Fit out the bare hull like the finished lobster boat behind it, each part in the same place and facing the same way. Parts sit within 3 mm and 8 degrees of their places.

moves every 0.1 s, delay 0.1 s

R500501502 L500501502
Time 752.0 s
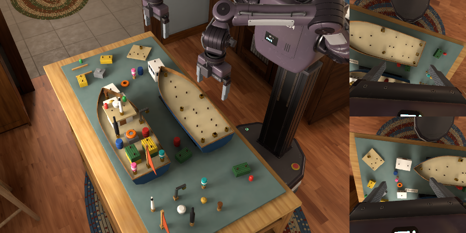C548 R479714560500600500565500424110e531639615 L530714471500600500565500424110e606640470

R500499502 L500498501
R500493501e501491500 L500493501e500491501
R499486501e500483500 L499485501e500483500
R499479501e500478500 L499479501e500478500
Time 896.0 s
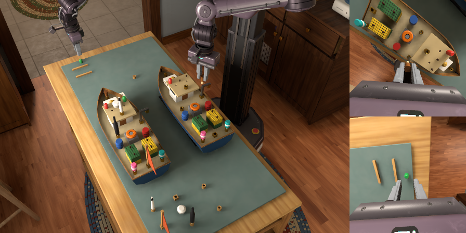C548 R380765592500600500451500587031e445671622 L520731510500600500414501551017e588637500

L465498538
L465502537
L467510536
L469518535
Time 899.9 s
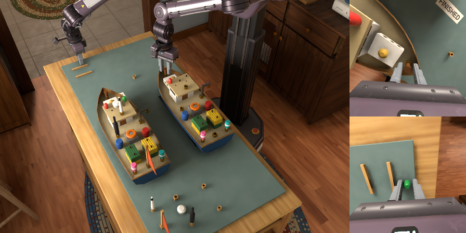C548 R380780591500600500452500588016e448682615 L487756544501600500414501552027e550654519

hold
R503497501 L501498501
R503494501500500500493 L501492500
R504489501 L502484500500499501503
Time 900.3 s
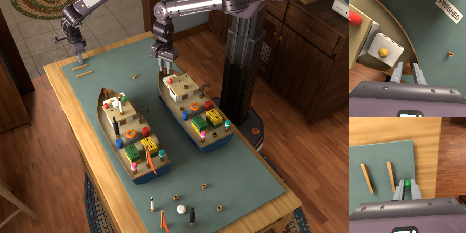C548 R380779591500600500452500588015e448682615 L487754544501600500414501552027e550653519

R506485500 L504477498500498501500
R509483498 L509474494500496500500
R513485496500501500500 L516477486500492500500
R518486493500502500500 L523481478500487500500
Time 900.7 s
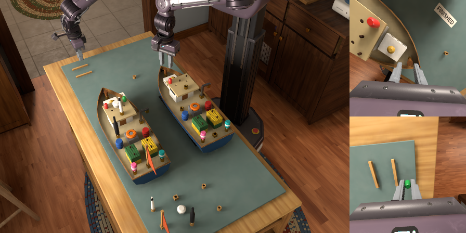C548 R382772590500600500452500588015e446675622 L490743541500600500411500546030e555648515

R524487489500502500500 L529483472500484500500
R528487485500502500500 L532486470500483500500e531490478
R530487484500502500500 L533489469500482500500e532488481
R531488484500502500500 L533493469500481500500e531486486
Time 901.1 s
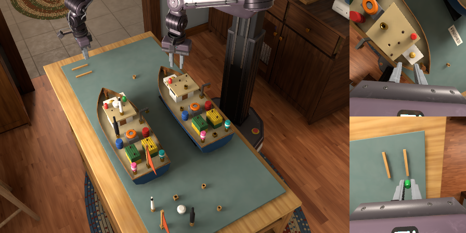C548 R393766583500600500455500589015e444669631 L503737528500600500402500521030e570643505

R531489484500503499500 L532498469500481500500e531492487
R530489484500503499500 L532501469500482499500e532500485
R530489484500502500500 L533503469500482499500e532503486
R530488483500502500500 L533504469500482500500e532503488
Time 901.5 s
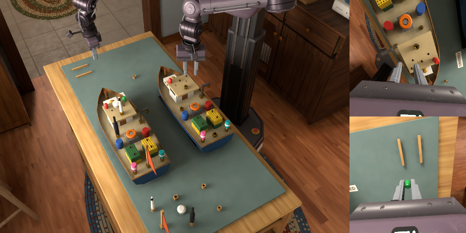C548 R406761576500600500458500591015e444666635 L517736514500600500400500493030e585642498

R530489484500502500500 L532503470500482500500e532503490
R530488483500503500500 L532503469500481500500e531504492
R530489484500503500500e501490491 L532503469500481500500
R530489483500502500500e501486488 L533502469500482500500
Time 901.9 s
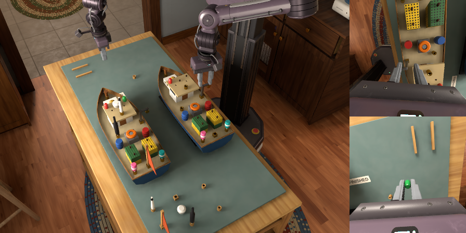C548 R419756569500600500462500593015e444664634 L530737500500600500406500465030e600643494

R530488483500502500500e501487489 L533503469500482500500
R531488484500502499500e501491489 L533503469500482500500
R530488484500503499500e502488485 L532502469499482500500
R530490484500503500500e503486483 L532503470499482500500
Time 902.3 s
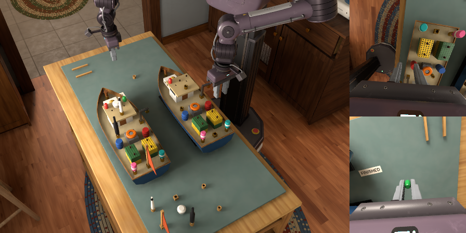C548 R431751561500600500466500594015e445658630 L544738486500600500420500440030e614646494

R529489483500502500500e503489484 L532503470500481500500
R530489484500502500500e504488482 L532502470500481500500
R530489484500502500500e505487480 L532503469500482500500
R529489484500502500500e505489481 L532503470500482500500
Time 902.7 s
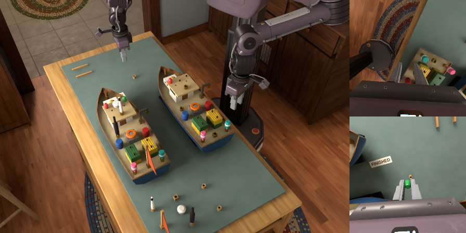C548 R444746554500600500469500595015e446653624 L558739472499600500440500420030e626649495

R529489484500503499500 L531503470500482499500
R529489484500503499500e507489479 L531503470499482499500
R529489484500502500500e508486480 L531503470499482500500
R527489485500502500500e508489481 L531502470499481500500
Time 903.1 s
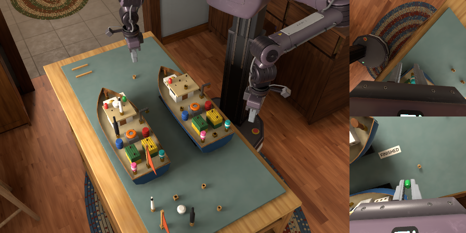C548 R457741546500600500473500596015e449648616 L572741458500600500464500407030e632651496

R524491488500502500500e507493483 L532502470500481500500
R518494491e507492486 L529502472500483500500
R512496495500501500500e507491489 L524502477500486500500
R507498498e505493493 L519501483499489499500
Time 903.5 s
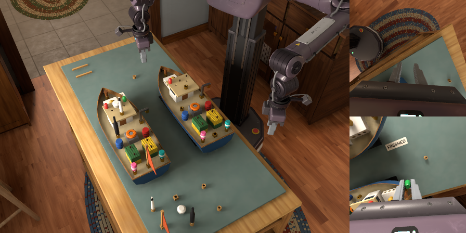C548 R465737541500600501475499597015e452644610 L584741446499600501489501401030e635653497

R503499499e503496495 L513501489499492499500
R501500501 L508500494500495500500
L503500498500498500500
L501500500499499500500
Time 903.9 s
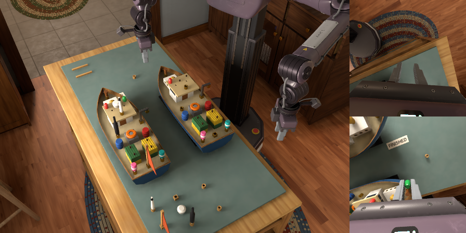C548 R466737541500600500475500597015e452643610 L588742442500600500498500400030e635653497

hold
hold
hold
hold
R499501501
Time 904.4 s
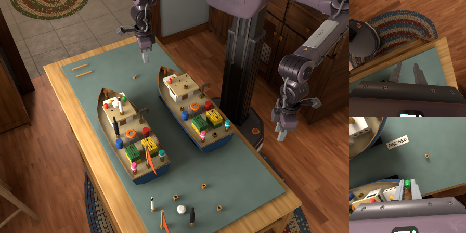C548 R466737541500600500475500597015e452644610 L589742441500600500498500400030e635654497

R498501502 L499500503
R498501503 L498500504
R498501502 L499500503
hold
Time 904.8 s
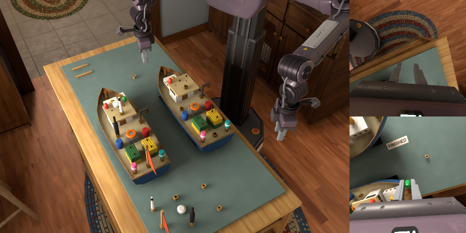C548 R465737541500600500475500597015e452644610 L588742442500600500498500400030e635654497

hold
hold
R500501502 B500502498
B499507493
B499513486
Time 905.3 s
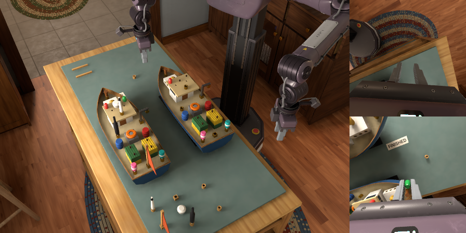C548 R465737541500600500476500597015e453644610 L587741441500600500498500400030e635654496

B498519479
B498524472
B497530466
B497535460
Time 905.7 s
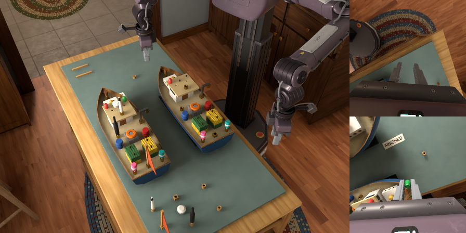C548 R468737545500600500484500599015e462644615 L582741435500600500489499401030e634654485

B496540454
B497544449
B497548444
B496552440
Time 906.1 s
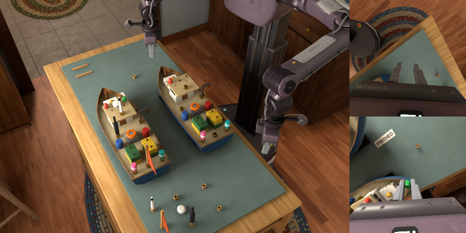C548 R475737551500600500499500600015e479644621 L570741425500600500474499403030e629654467

B496555437
B496557434
B497559432
B496560431
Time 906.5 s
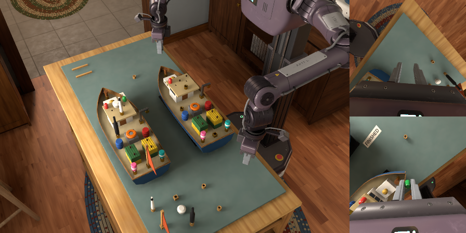C548 R484737557500600500519500598015e502644625 L552741415500600500455500411030e618654444

B496561431
B496560431
B497560431
B497558433
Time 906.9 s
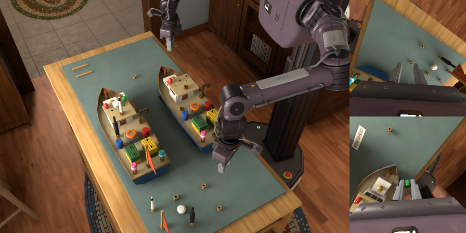C548 R496737561500600500540500592015e528644624 L532741408500600500437500422030e602654422

B497557435
B497554438
B497550442
B496547446
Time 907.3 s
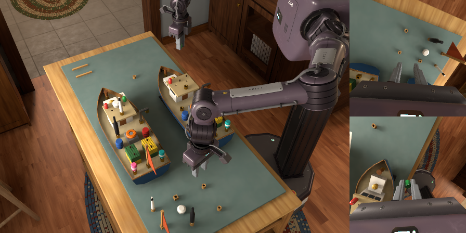C548 R506737563500600500557500582015e549644618 L512742405500600500424500435030e584654406

B496543451
B497538456
B497533461
B497528467
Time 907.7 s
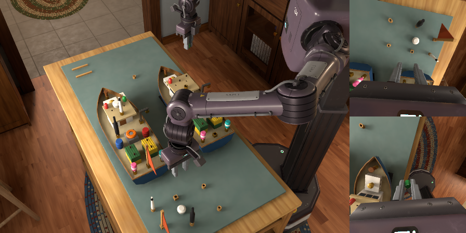C548 R514737562500600500567500574015e564644612 L498742406500600500415500447030e569654397

B497522474
B498516482
B499510489
B500504495
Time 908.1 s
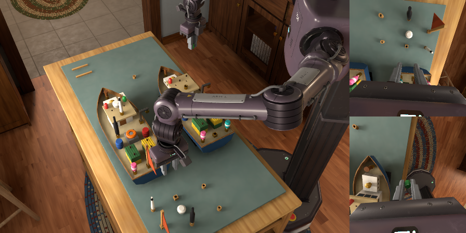C548 R517737562500600500572500570015e571644608 L492742406500600500412500452030e563653393

hold
hold
hold
hold
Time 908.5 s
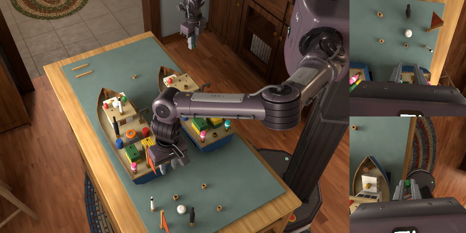C548 R517737563500600500572500569015e571644608 L492741407500600500412500452030e563654393

hold
R500500494 L500500494
R499500488 L499500487
R497500479 L498500477
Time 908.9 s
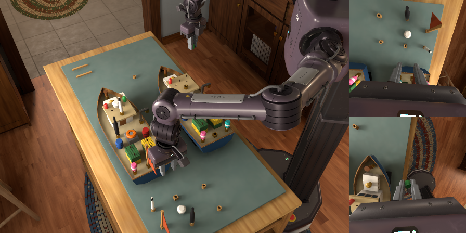C548 R517737560500600500572500569015e569644606 L491741404499600500412500452030e563654393

R495499470 L497500468
R494499462 L495500458
R492498456 L494500453
R492498454 L494500459
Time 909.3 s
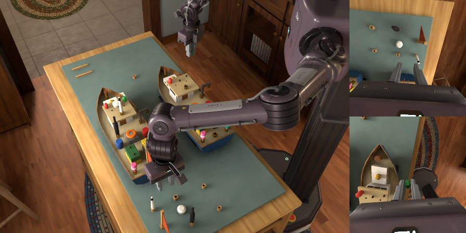C548 R513736544500600500572499569015e562644595 L488741386500600500412500452030e561655394

R493499456e484500462 L496500467
R494501464e488500466 L498501478
R495502473 L500501487
R498504481 L501501494
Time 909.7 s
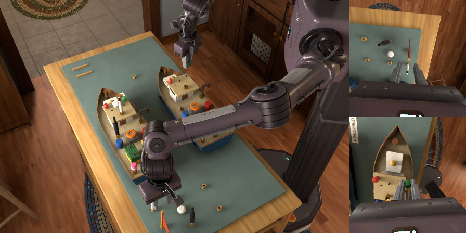C548 R510736527500600501572499569015e556645581 L487742375500600500412500452030e557657398

R499504489 L501500498500500500500
R500503495
R501502498
R501501500
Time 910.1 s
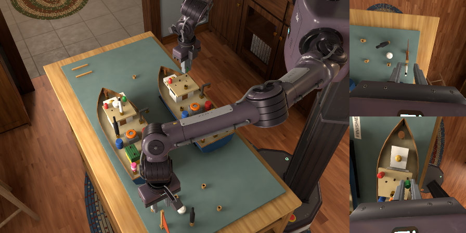C548 R509737523500600500572500569015e555646578 L486742374500600500412500452030e556657398

hold
hold
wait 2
L503500502
R502500502
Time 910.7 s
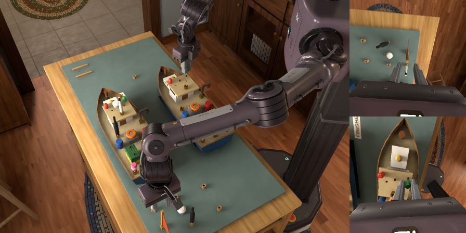C548 R509737523500600500572500569015e555646578 L486742374500600500412500452030e556657398

L503499502
hold
hold
hold
R501507501 L502507502500499500500
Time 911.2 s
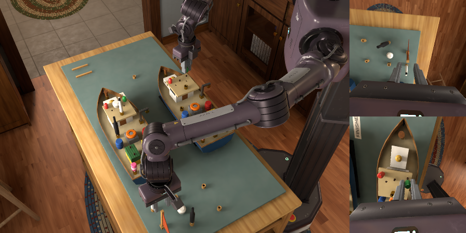C548 R509737523500600500572500569015e555646578 L487742374500600500412500452030e556657398

R501512501 L502514502500498500500
R501511501 L502522502
R501508501 L502527501
R502507501 L502532501
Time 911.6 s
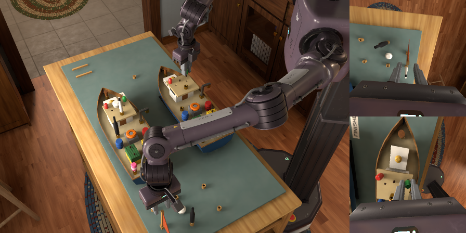C548 R509741523500600500572500569015e555648578 L487749375500600500413500451030e555661399

R502506501 L502534501
R502507501 L502531501
R501507501 L502524501
R501505501 L502517502
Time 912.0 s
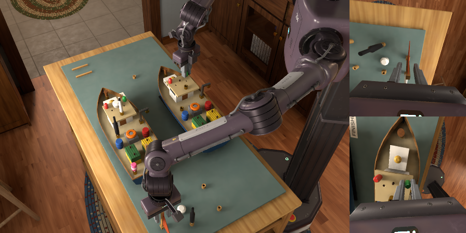C548 R509743523500600500572500569015e554650577 L487763375500600501413500451030e553668401

L502510502
L502505501
hold
hold
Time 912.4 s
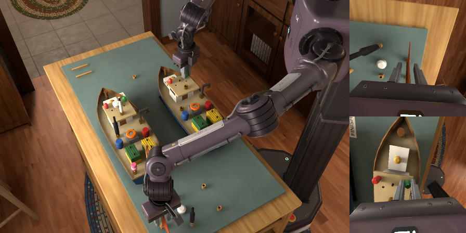C548 R509744523500600500572500569015e554650577 L487767375500600500413500451030e552670401

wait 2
R502501501500500500510 L502499501499499500470
hold
L502500502500500500500
L503500502
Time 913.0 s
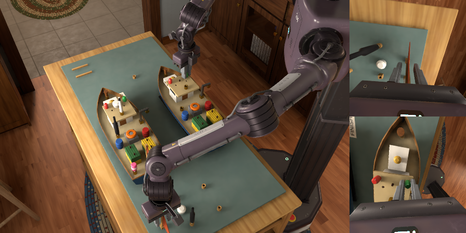C548 R509744523500600500572500569015e554650577 L486767375500600500413500450030e552670401

hold
hold
hold
hold
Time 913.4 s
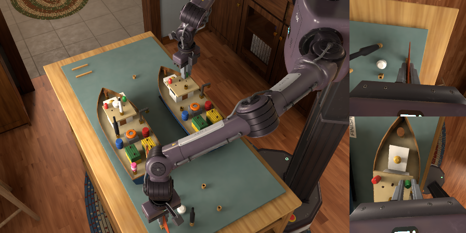C548 R509744523500600500572499569025e554650577 L487767375500600500413500450007e553670401

R501499501 L502498501
R501494501 L502493501
R502488501499500501540 L502486501
R502481503499500500540 L503479503499500500500
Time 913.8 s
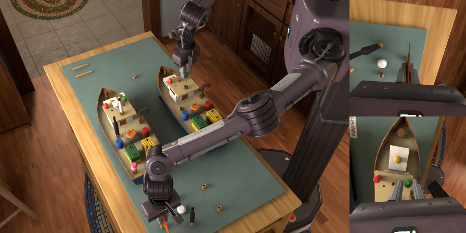C548 R509741523500600500572500569039e555649578 L486764375500600500413500450007e553668400

R502476505500500500540e505480498 L504474507
R503480508500500500540e507477499 L506476517e508489493
R505489512500500500540 L509480526500500499500
R506499522500500500528 L513482537
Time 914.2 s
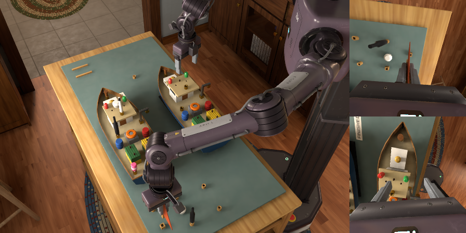C548 R510733526500600500572500569097e557641580 L488754381500600499413500450007e558663395

R507507532 L515483546
R508516538 L517483549499500500500
R509523539 L519483548
R510527540 L521484546500501499500e504491498
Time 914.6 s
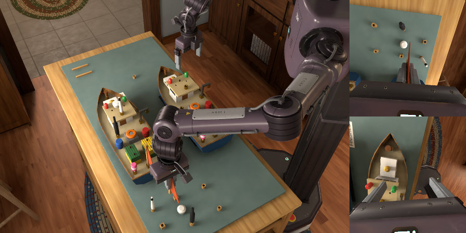C548 R513739542500600500572500570110e561643592 L495746401500600498413499450007e565660390

R509527538 L522485545500501499500e501487501
R508524533 L524484545e500487502
R507520527 L526484544500500499500e501486502
R505514519 L527484543500500499500e499484504
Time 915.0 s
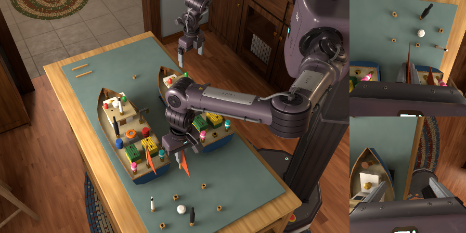C548 R516750556500600500572500570110e565648602 L505739421501600497413500451007e568654389

R505509513 L528484542e497484506
R503504507 L529484541e496484507
R502503503 L531484540500500499500e495484508
R501501501 L532487538e494482510
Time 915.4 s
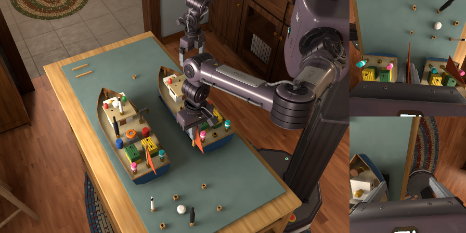C548 R517752559500600500572500570110e566649604 L517732438502600496413500451007e568648391

L532491537e493481513
L529501532499501499500
L525512526
L520521521
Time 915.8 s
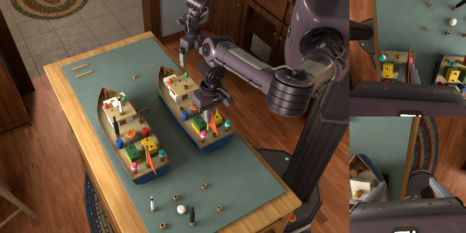C548 R517752560500600500572500570110e566649604 L530732452503600495413500452007e564643395

L517524516
L512519510500500500500
L509513507
L506507504
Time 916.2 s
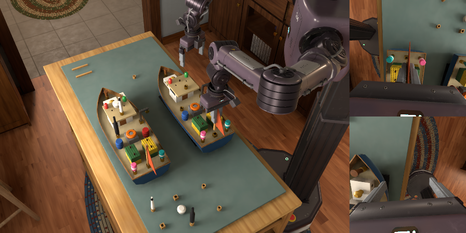C548 R517752559500600500572500570110e566649604 L535740457503600495413500451007e560645398

L503503502499500500500
hold
L501501500
hold
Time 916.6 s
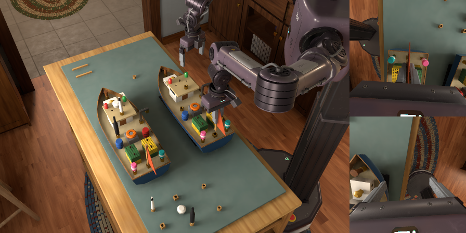C548 R517752560500600500572500570110e566649604 L535741458503600494413500451007e559645399

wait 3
R501501500 L500501500
L500501499
hold
hold
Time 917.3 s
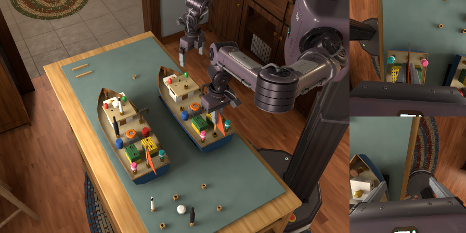C548 R517752559500600500572500570110e566649604 L535741457503600494413500451007e559645399

hold
L501506500
L501511501
R501501500 L501511501
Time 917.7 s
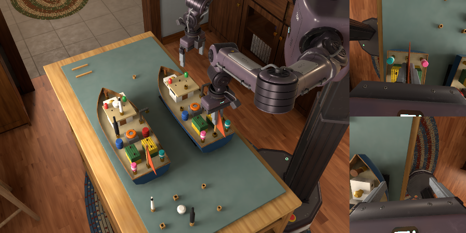C548 R517752559500600500572500570110e566649604 L535743457503600494413500451007e558646399

L501508500
L501506500
L501506500
L502510500e496501504
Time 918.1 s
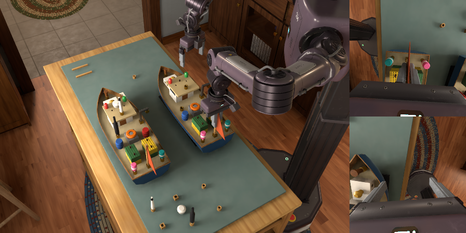C548 R517752559500600500572500570110e566649604 L535746457503600494413500451007e558647399

L502512500e496501504
L501508500e497500502
L501503500
L501501500500500500500
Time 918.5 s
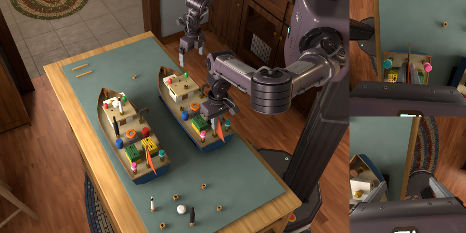C548 R517752559500600500572500570110e566649604 L535749457503600494413500451007e557648400

hold
L501501500500500500513
hold
hold
hold
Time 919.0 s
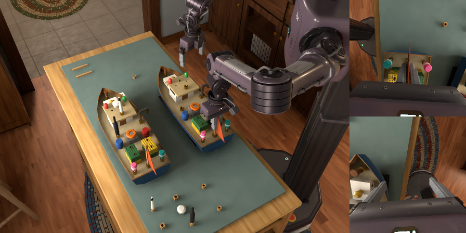C548 R517752559500600500572500570110e566649604 L535749457503600494413500451013e557648400

hold
hold
L502499501500500500516
L501494501
